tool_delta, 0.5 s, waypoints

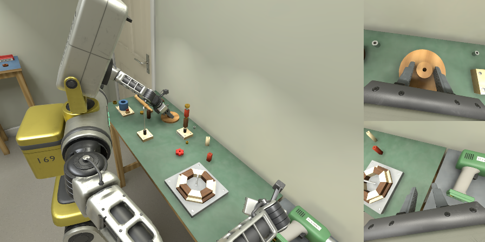R 300 645 405, 21 78 58, 94 0 -34, 36. L -24 751 1094, 57 77 30, 47 0 -88, 46. Base. Camera 780, 4 59 81, 100 -7 0

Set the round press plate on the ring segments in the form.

R500500500 L511500486500500500476 B500500500
